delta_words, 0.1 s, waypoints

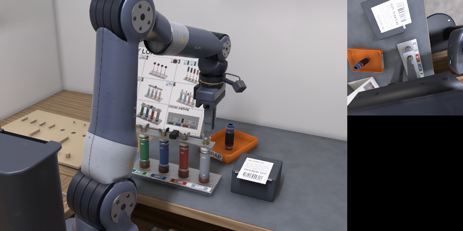R 104 470 987, 0 100 0, -40 0 -92, 14. Camera 652, 0 41 91, 100 -1 0

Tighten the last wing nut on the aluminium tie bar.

R right 3 away 6 tipaway 0 close 14
